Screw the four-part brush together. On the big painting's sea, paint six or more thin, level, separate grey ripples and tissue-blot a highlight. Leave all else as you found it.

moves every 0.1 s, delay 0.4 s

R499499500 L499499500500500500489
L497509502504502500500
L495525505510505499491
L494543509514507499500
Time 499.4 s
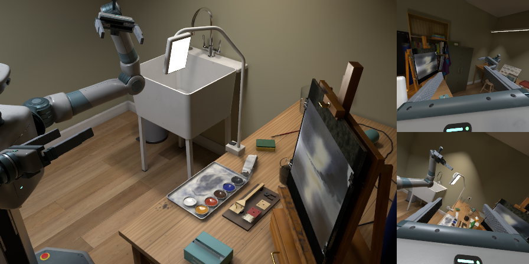C533 R417638463555507583580467450128e367712379 L434617581530507405409472469128e424695656

L494557513515507498495
L495564515514507499500e490538511
L495567515512506499495e489543509
L496567516511506499500e488546507
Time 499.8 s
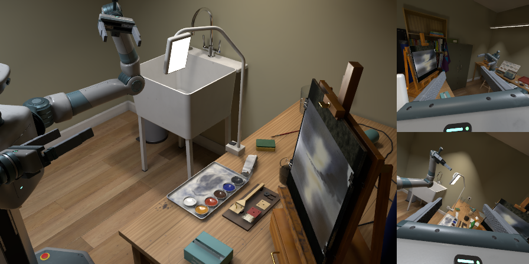C533 R417638462555507583580467450128e367711379 L434621581527513405408475471109e424695657

L496567515510505499495e481546512
L496567516510505499500e472545519
L496567516509505499496e461542527
R498499501 L497566517509505499500e461542523
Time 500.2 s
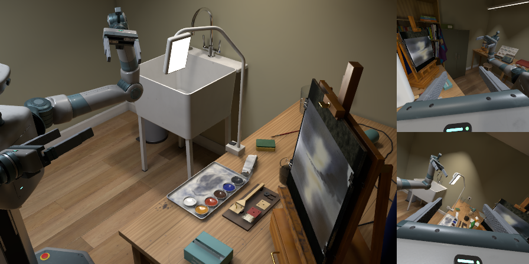C533 R417638463555507583580467450128e367712379 L433642586520526406405480474099e420706661

L498566517508505499496e458538522
L498566517508505498500e459537518
L498567517508505498495e455532520
L498566517508505498500e457531516
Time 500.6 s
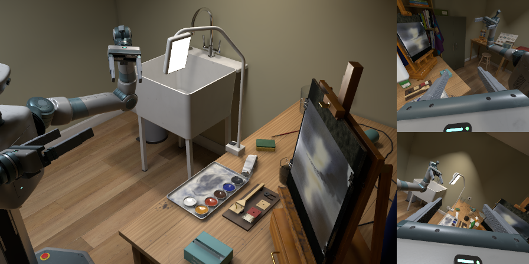C533 R417638463555507583580467450128e367712379 L432665591516535408404484478090e412722666

L499566517509505499495e457525516
L500566518509505499500e458521514
L500566518509505499495e457515515
L500566518509505498500e460515512
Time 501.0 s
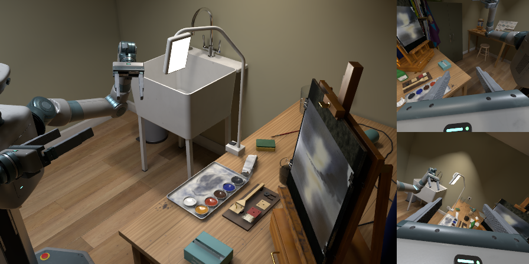C533 R417638463555507583580467450128e367712379 L432687597511543410402488482081e397735673

L501566518509505498493e461510512
L501566519510506497500e467508509
L502566519511507497489e468500512
L502562519512509496500e477495511
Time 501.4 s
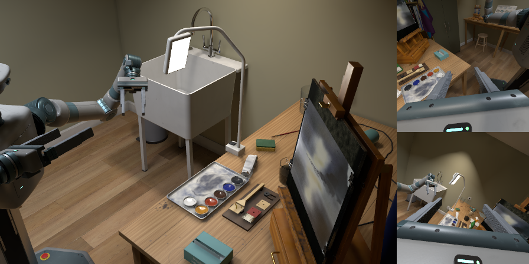C533 R417638463555507583580467450128e367712379 L432710603507551414401491487071e383743678

L502556518515510496500e483482515
L500541514513509496500e491479513
L499523509e495482510
L499509504
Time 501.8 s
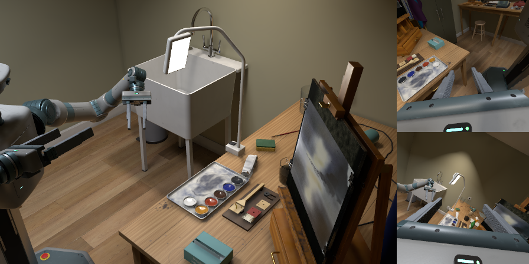C533 R417638463555507583580467450128e367712379 L433732609503559420400496493053e371747682

hold
L499499500501500500500
hold
hold
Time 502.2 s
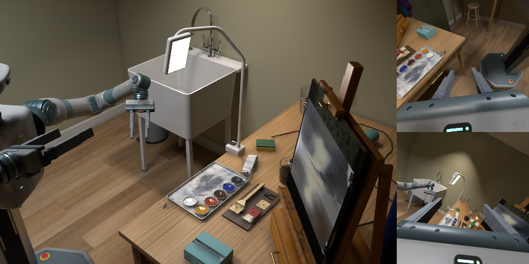C533 R417638463555507583580467450128e367712379 L434745613498569428400500503053e366742686

B500500499
B503502492
B508506479
B513510465
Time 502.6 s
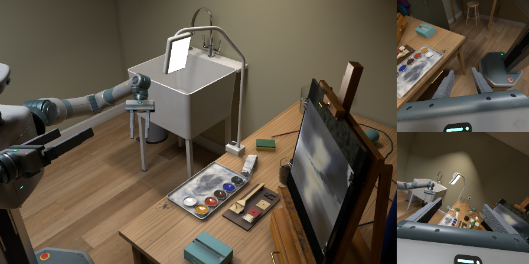C533 R417638463555507583580467450128e367712379 L434745614498570428400500503053e366741687

B517513452
B522516442
B525518434
B527519428
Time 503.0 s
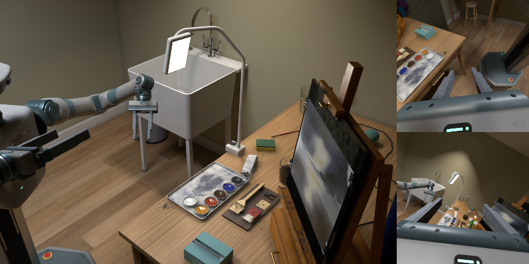C533 R416637459559507581578466446128e364712378 L439745610495570428400500507053e371741686

B528519425
B528519425
B527519428
B524518433
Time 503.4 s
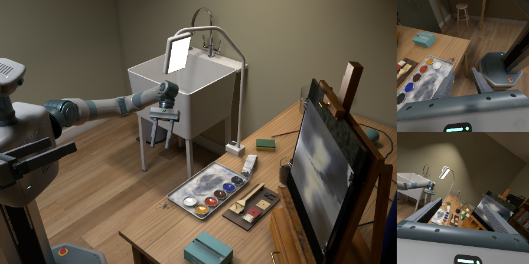C533 R412638447572507569567467434128e347712376 L461745591482570430403500524053e405741679

B521515441
B517512452
B513509465
B507506479
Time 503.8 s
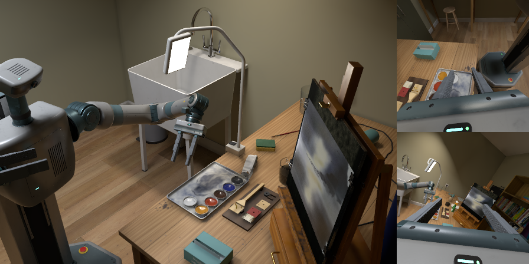C533 R403638433585507552551467421128e324712378 L482745563468570436411500545053e447741661

hold
hold
hold
hold
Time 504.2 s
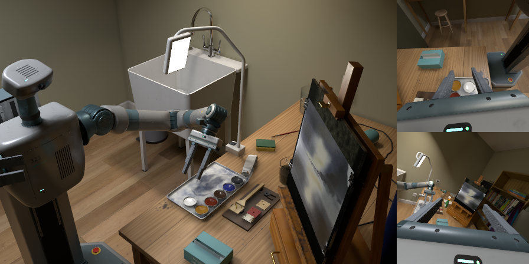C533 R397638426591507540540467415128e310711382 L492745544460570441417500556053e472741644

hold
hold
hold
hold
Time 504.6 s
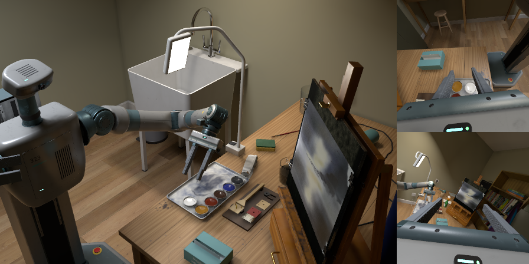C533 R396637426592507540540466415128e308711382 L492745544459570441418500557053e474741642

L511503502506502496500
L524507503511504492500
L536509502514505490500e528458490
L541509500514504490500e528465483
L545508497512503490500
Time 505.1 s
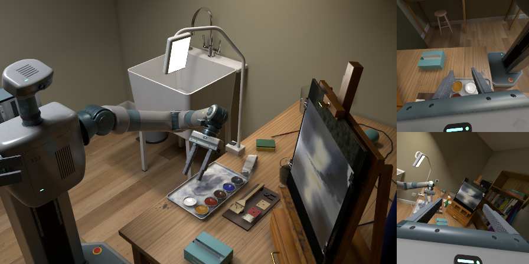C533 R396638426591507540540467414128e308712382 L492745544459570441417500556053e474741642

L550509493512502490500
L556510489513502489500
L560511485514502488500e532494446
L563511483514502488500e531482449
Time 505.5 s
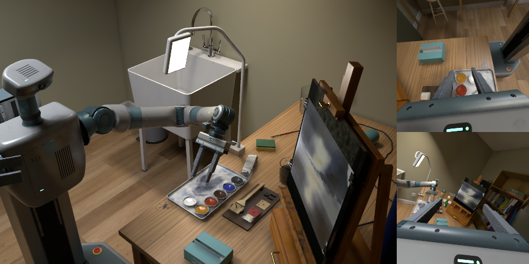C533 R396638426592507540540467414128e308712382 L502748544463580453420499561053e482730639

L563513481515502487500e529472452
L563515482516502486500e526468453
L560520482517502484500e522469455
L556524484517502484500
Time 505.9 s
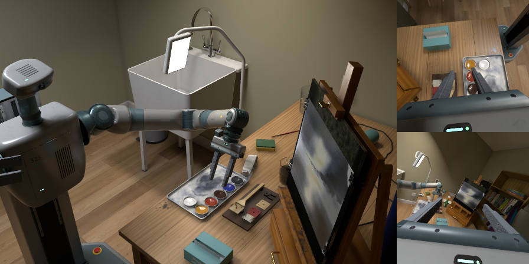C533 R396638426592507540540467414128e308711382 L520752540472590466422499563053e492729624

L546530487515502485500
L535534490512502487500
L521527494508502491500
L510516497504501495500
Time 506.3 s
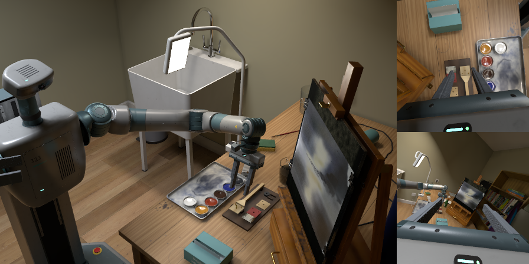C533 R396638426592507540540467414128e308711382 L541757534484597483424499565053e501719608

hold
hold
hold
hold
